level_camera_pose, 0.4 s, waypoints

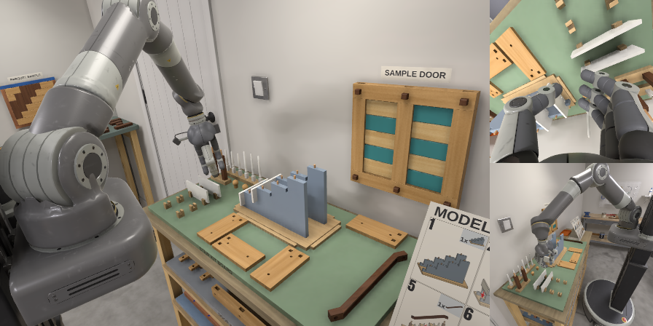R -166 487 1075, 17 98 -9, -16 12 98, 31, tips 0 -29 175, 30 25 178, 0 25 178, -30 26 177. Base. Camera 647, -4 41 91, 99 11 0
R459622519517598491484512598031t500500500i500500500m500500500r500500500 B500500500

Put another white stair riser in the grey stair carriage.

R451624522513599497523500597031t500501501i500502500m500502500r500501501
